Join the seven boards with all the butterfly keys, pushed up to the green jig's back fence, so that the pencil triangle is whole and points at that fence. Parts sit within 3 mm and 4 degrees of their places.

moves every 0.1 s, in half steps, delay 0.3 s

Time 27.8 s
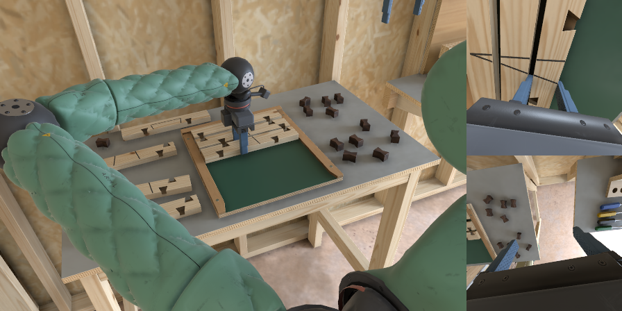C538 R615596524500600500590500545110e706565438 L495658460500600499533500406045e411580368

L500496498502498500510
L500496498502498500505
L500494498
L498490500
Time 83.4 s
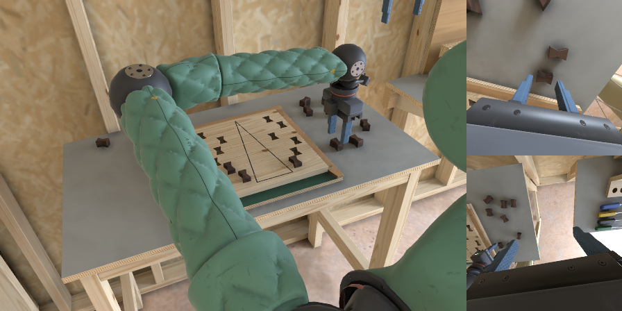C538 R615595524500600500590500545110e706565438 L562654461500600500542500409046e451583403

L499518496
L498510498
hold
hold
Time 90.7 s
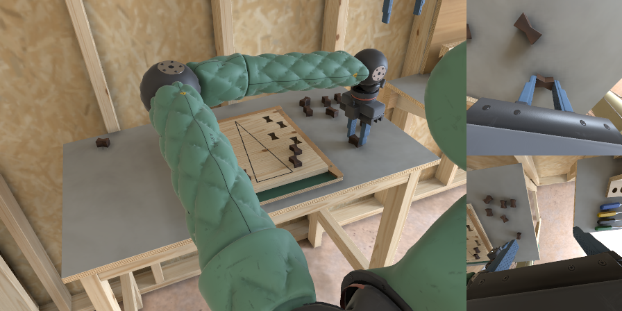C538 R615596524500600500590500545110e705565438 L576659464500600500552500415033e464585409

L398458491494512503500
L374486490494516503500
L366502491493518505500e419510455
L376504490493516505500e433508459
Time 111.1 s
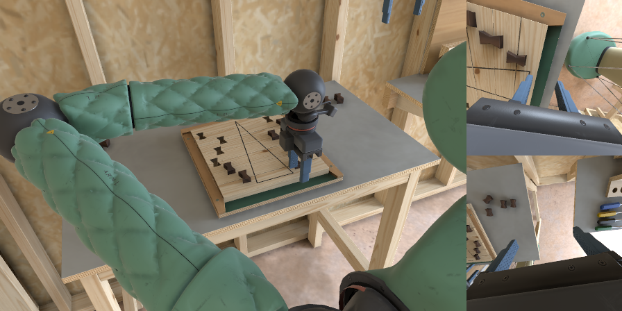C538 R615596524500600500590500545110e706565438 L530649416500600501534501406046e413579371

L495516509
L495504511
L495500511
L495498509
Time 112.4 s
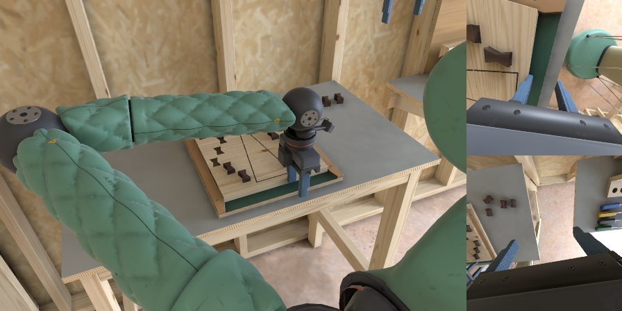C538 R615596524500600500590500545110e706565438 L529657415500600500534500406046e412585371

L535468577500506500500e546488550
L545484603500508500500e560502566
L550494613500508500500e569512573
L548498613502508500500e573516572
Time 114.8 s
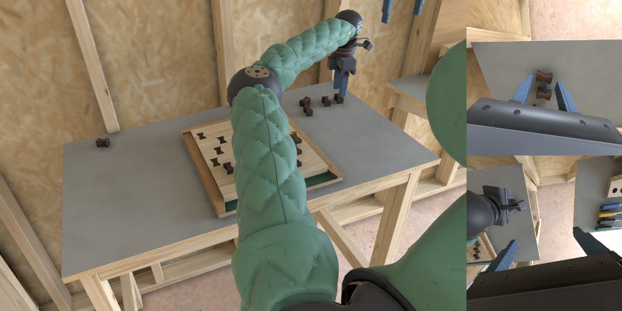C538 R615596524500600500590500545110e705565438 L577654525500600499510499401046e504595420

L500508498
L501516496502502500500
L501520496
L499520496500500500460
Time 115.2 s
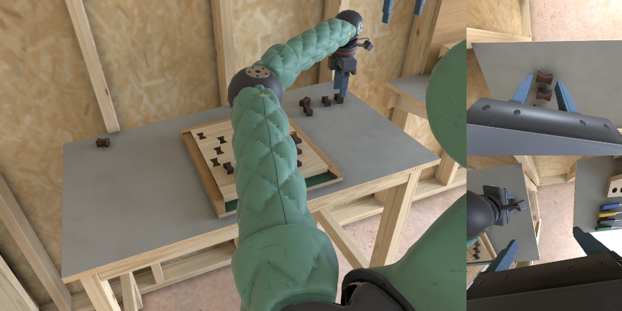C538 R616596524500600500590500544110e706565438 L578654526500600500510500401046e505595420

L499512496500500500460
L498500498500500500460
L498494498500500500460
L501496496500500500490
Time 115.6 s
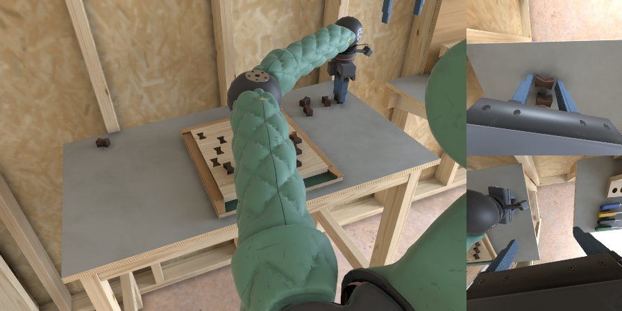C538 R615596524500600500590500545110e705565438 L578659526500600500510500400046e505598421

L499498496502500500490
L499494496502500500490
L498476498
L497456494
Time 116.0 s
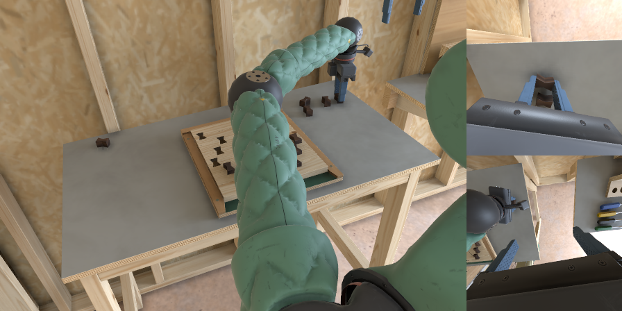C538 R615596524500600500590500545110e706565438 L578659526500600500510500400033e505598421

L478434479500498500500
L452426464498496500500
L424448444498494502500
L406482428498492502500
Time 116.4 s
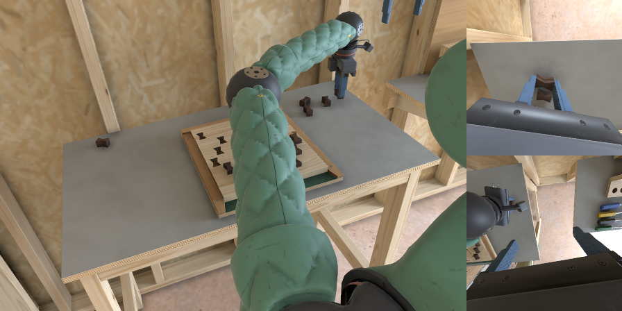C538 R615596524500600500590500545110e705565438 L577653525500600501510501400033e504596420

L395498422496492501500
L395500422496492501500e391496466
L395500420496492501500e394494460
L398498418496492501500
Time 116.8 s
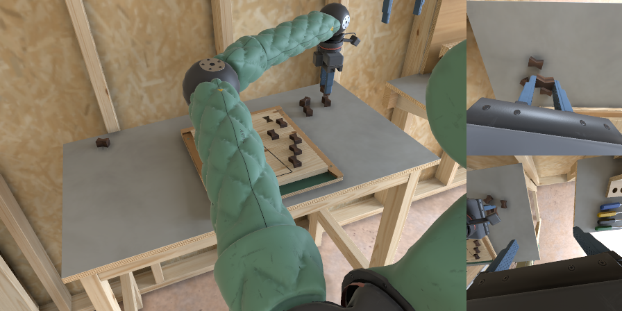C538 R615596524500600500590500545110e705565438 L561645513499600500514501401033e483588416

L397498420498492502500
L395500422498492502500
L397500422496492501500
L395500420496492503500
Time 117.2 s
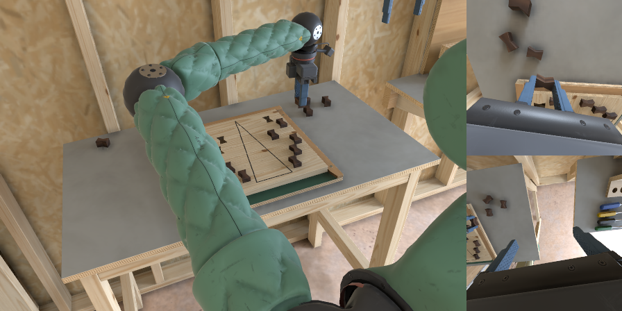C538 R615596524500600500590500545110e706565438 L541646499498600498519499402033e456585406

L397500420496492503500
L395500420498492502500e418504431
L397500422498494502500e423504428
L393500422496492501500e425506424
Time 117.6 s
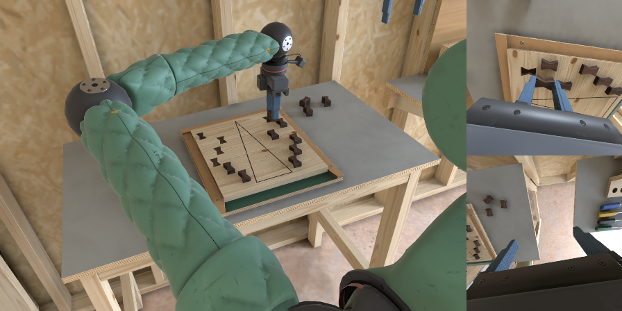C538 R615596524500600500590500545110e706565438 L516646480496600497526498403033e434584392

L399500423496492501500e435506427
L404498427498492502500
L428498444498494502500
L454498464
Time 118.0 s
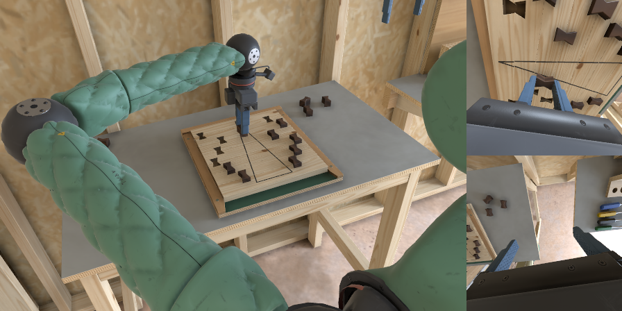C538 R615595524500600500590500545110e706565438 L494647464495600495531496405033e415583374

L478498481
L493498493
hold
hold
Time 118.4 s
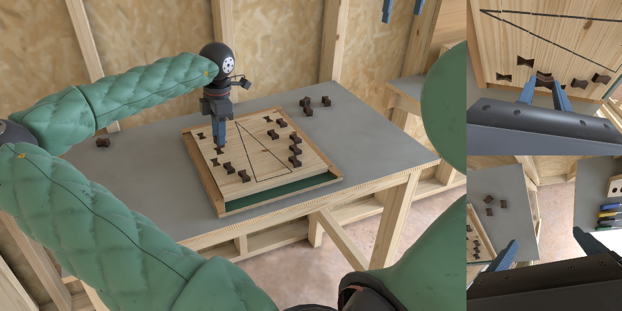C538 R615595524500600500590500545110e706565438 L481647455495600493534496406033e404584360

L499512496
L499526496
L499524496
L500512498
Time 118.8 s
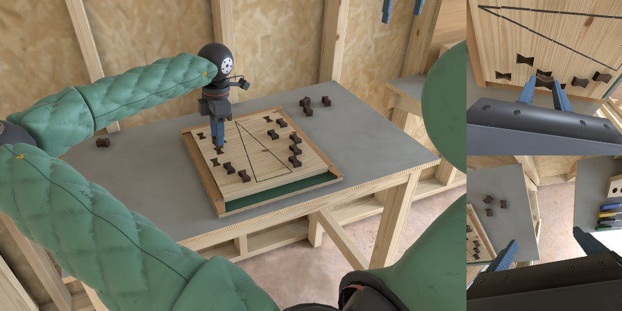C538 R615596524500600500590500545110e706565438 L480647454494600493534495406033e403584359

L504504499
L506504501
L503504504500498500500
L499506504
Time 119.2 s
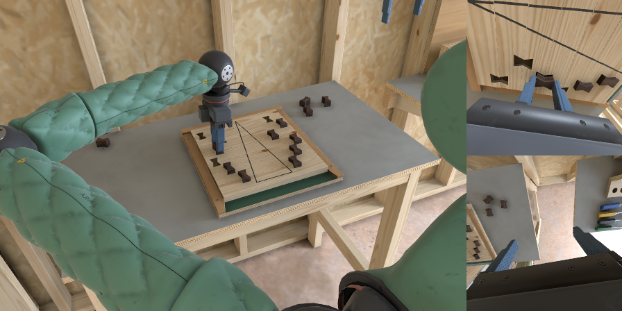C538 R615596524500600500590500545110e706565438 L480651454494600493534495406033e403586360

L498508502506500497500
L498506498511500491500
L497508496511500491500
L497508496509500493500
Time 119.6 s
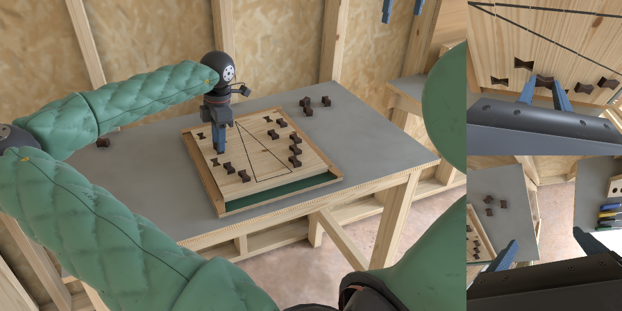C538 R615596524500600500590500545110e706565438 L480652454494600493535495406033e404587361

L499504496
hold
hold
hold
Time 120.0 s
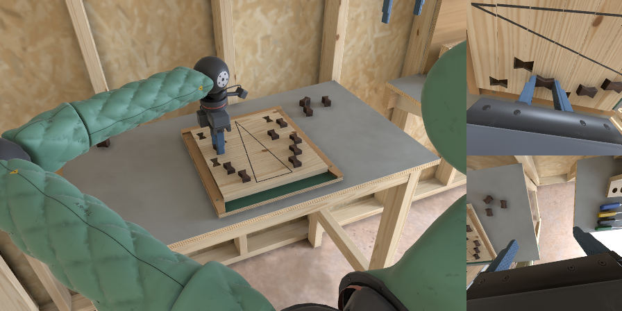C538 R615596524500600500590500545110e706565438 L480654454500600500534500406033e400590357

L500500498500500500510
hold
hold
L499492496
L502474498e507490509
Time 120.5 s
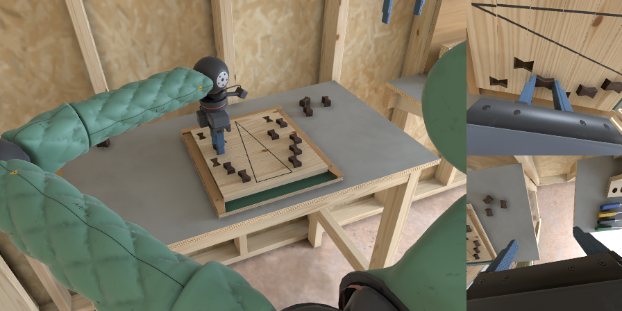C538 R615596524500600500590500545110e706565438 L480654454500600500534500406033e400590356

L513460508e516482520
L548468534500504500500e539488557
L583486563500508500503e565498593
L601498577500510500500e581502607
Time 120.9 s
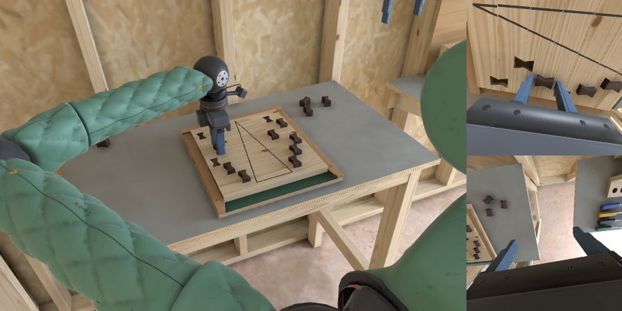C538 R615596524500600500590500545110e706565438 L480653454500600500534500406043e400589356

L605498580500510500500
L603496578502510500500
L605496578502510500500
L601494577502508500500
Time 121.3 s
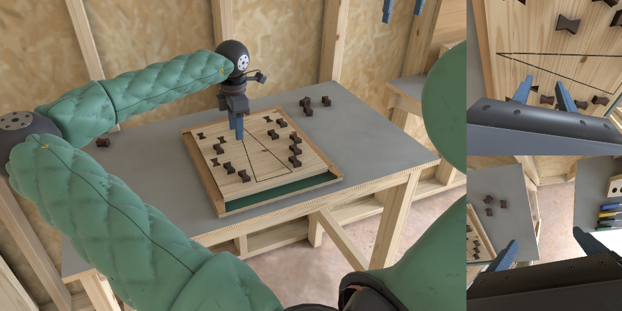C538 R616596524500600500590500545110e706565438 L496648466500600499530500405046e412586372

L605496580502510498500
L603498580502510498500e616512583
L603498578502510500500
L605498578502510500500
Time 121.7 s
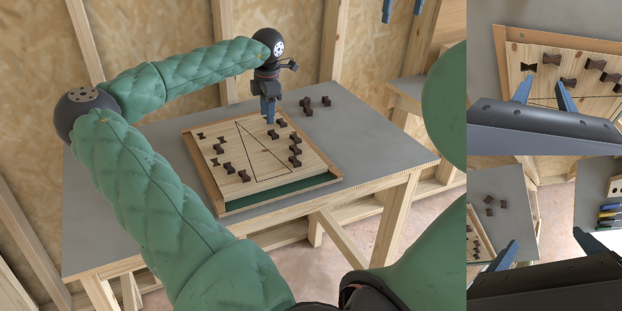C538 R615596524500600500590500545110e706565438 L518648484499600499523499403046e432586391

L596504573502508500500
L559518546
L524530517502502500500
L501522504502502498500
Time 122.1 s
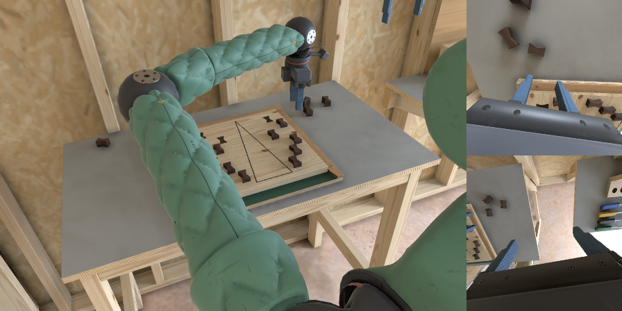C538 R615596524500600500590500545110e706565438 L541649501500600499516499401046e457588407

hold
hold
hold
hold
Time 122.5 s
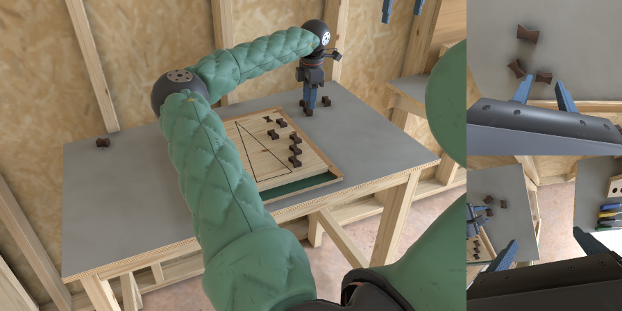C538 R615596524500600500590500545110e705565438 L550654508500600500513500401046e467591411

hold
L497506496500498500500
L497516496
L498522498
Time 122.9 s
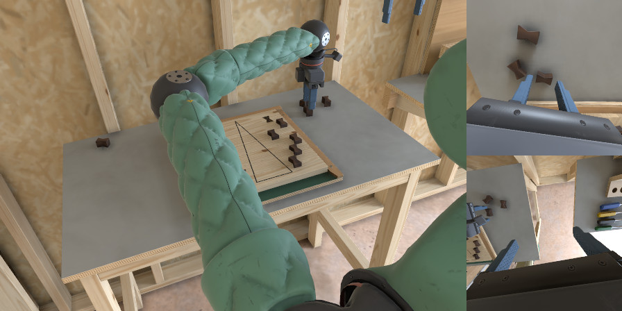C538 R616596524500600500590500544110e706565438 L550654508500600500513500401046e467591412

L500520498500500500460
L500510498500500500460
L499500496502500500460
L499496496502500500490
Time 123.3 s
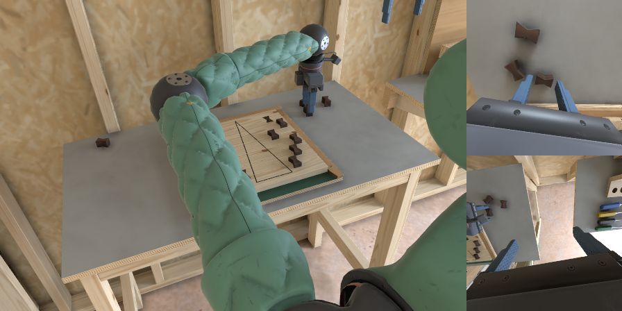C538 R615596524500600500590500545110e706565438 L550657508500600500514500401046e467593412

L498494498500500500490
L500478498500500500490
L497458496
L478436485500496502500
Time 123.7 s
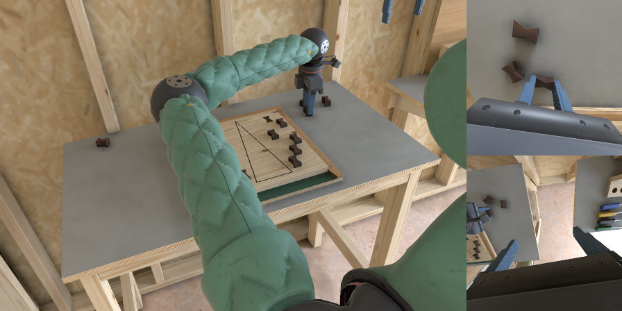C538 R615596524500600500590500545110e706565438 L550659508500600500514500401033e466594412

L453428474498490502500
L423452458496486503500
L398482447493482505500
L390502444491480505500
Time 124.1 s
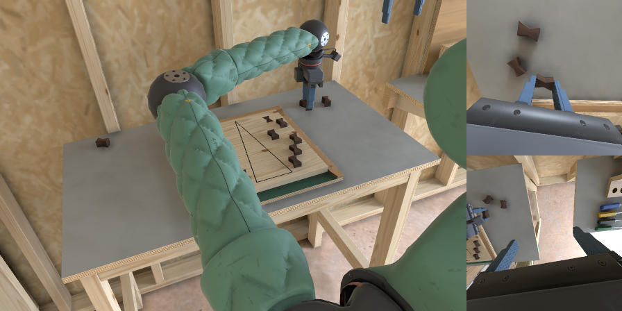C538 R615596524500600500590500545110e706565438 L548652507499600500515500401033e465590411

L398504447493482505500e438496464
L423502456495486505500e457500474
L451498470496490503500e477506487
L478498485
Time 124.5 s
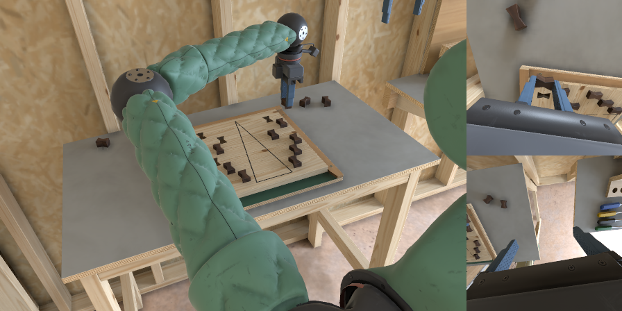C538 R615595524500600500590500545110e706565438 L528646497496600496527497404033e449586402

L493498495
hold
hold
L499512496
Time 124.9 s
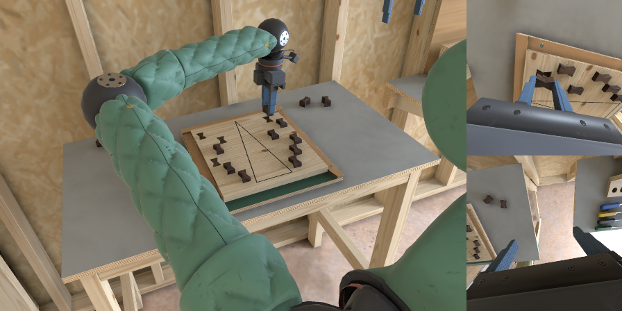C538 R616596524500600500590500544110e706565438 L517647491494600493535495406033e440584396

L501524496
L500524498
L500512498
L502504498
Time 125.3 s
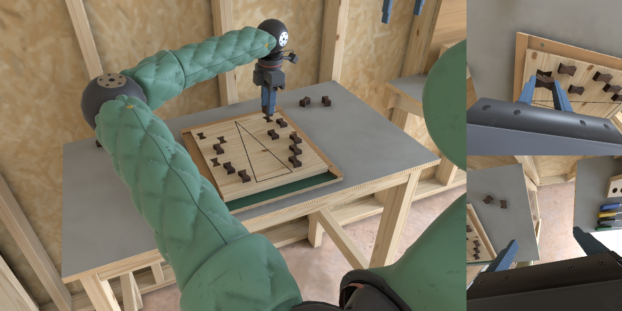C538 R615596524500600500590500545110e706565438 L516648491494600493535495406033e440585396

L504500501
L504500502
L499500504
L498502500507500495500
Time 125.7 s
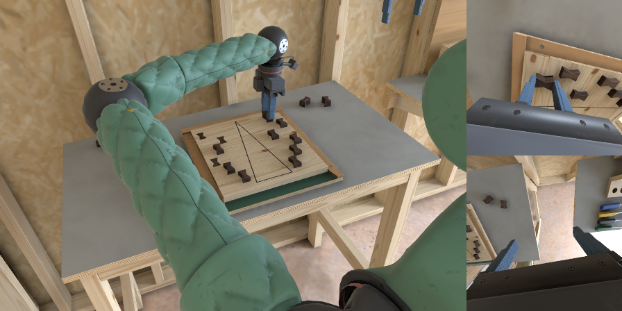C538 R615596524500600500590500545110e706565438 L516652491494600493535495406033e440587397

L498506498511500491500
L496510498511500491500
L499508496509500493500
L498504498
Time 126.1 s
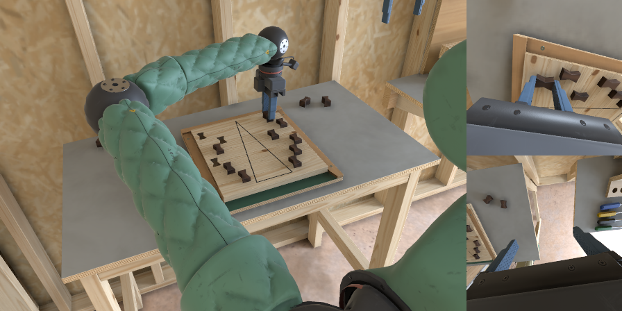C538 R615596524500600500589500545110e706565438 L517652492495600494535496406033e439587397

hold
hold
L498498498502500500510
L498496498
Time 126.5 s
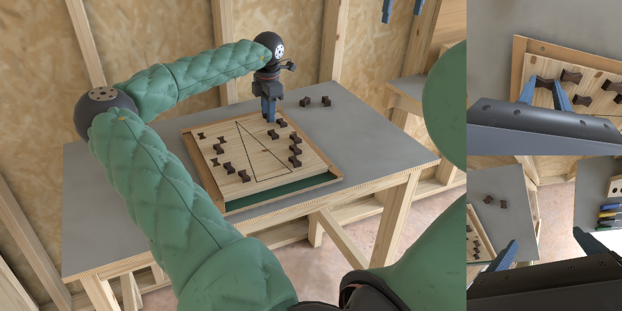C538 R615596524500600500590500545110e706565438 L517654491500600500534500406033e435590394

hold
L498492498
L502474498
L513458506500502500500
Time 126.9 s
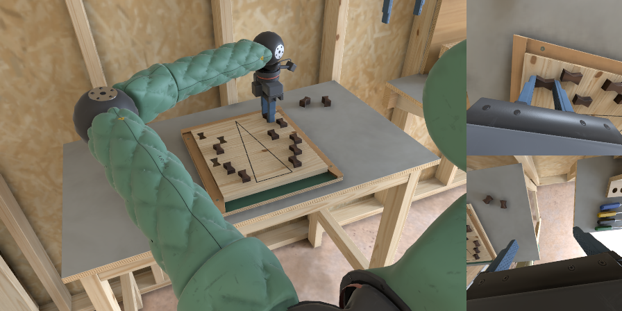C538 R615596524500600500590500545110e706565438 L517654492500600500534500406043e435590394

L551466529500508500500
L588486550500514500503
L609498562500516500500
L612498567500516500500
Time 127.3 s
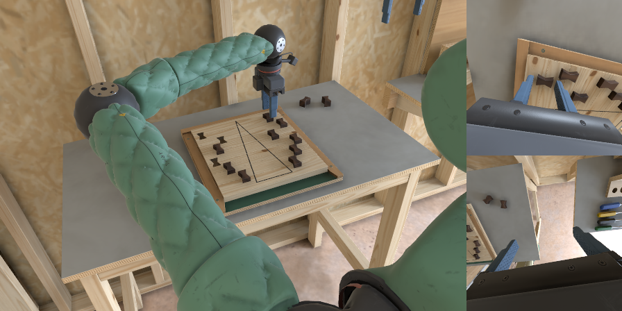C538 R615595524500600500590500545110e706565438 L519649493500600500533500406043e436587395

L611496565502516500500
L609496562502516500500
L611496563502516500500
L605502560502516500500
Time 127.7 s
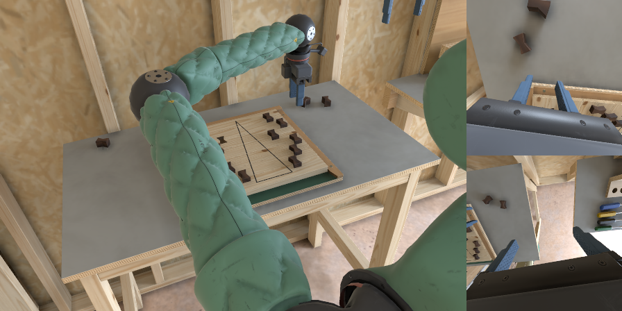C538 R616596524500600500590500545110e706565438 L539649506500600499523499403046e458589407

L568518539502510500500
L530532516
L502522502502502498500
L498506498
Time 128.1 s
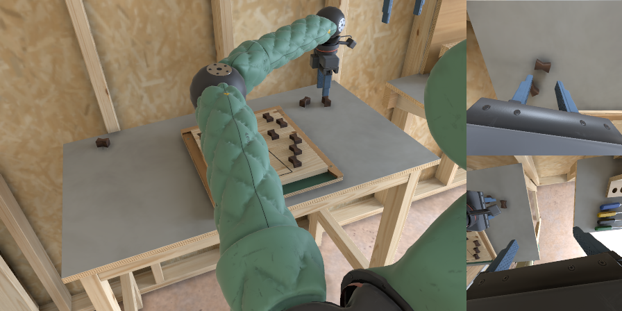C538 R615596524500600500590500545110e706565438 L562649519500600499512500401046e486591417

hold
hold
hold
hold
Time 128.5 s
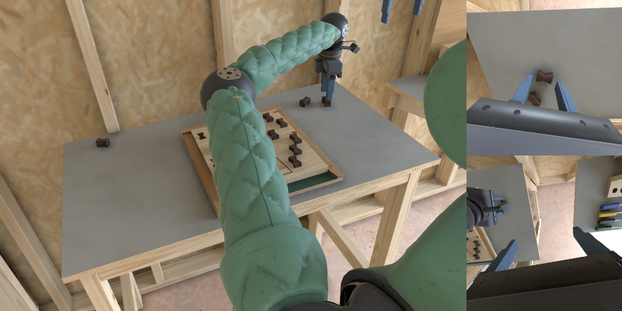C538 R615595524500600500590500545110e705565438 L566654522500600500509500400046e491594419

L498506498
L498516498
L501520496
L501518496500500500460
